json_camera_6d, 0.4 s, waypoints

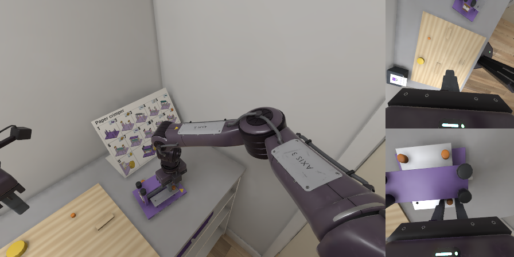R -80 236 742, 0 77 64, 78 -40 48, 25. L -377 171 395, 0 77 64, 89 28 -35, 0. Base. Camera 735, 0 -77 -64
{"right": {"position": [-0.080, 0.236, 0.742], "rotation": [-0.627, -0.499, 0.598, 0.779, -0.403, 0.481], "gripper": 0.025}, "left": {"position": [-0.377, 0.171, 0.395], "rotation": [0.448, -0.570, 0.689, 0.894, 0.283, -0.348], "gripper": 0.000}, "base": [0.000, 0.000, 0.000]}

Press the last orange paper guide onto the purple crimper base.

{"right": {"position": [-0.080, 0.178, 0.695], "rotation": [-0.627, -0.499, 0.599, 0.779, -0.402, 0.481], "gripper": 0.025}, "left": {"position": [-0.377, 0.171, 0.396], "rotation": [0.448, -0.569, 0.690, 0.894, 0.283, -0.348], "gripper": 0.000}, "base": [0.000, 0.000, 0.000]}
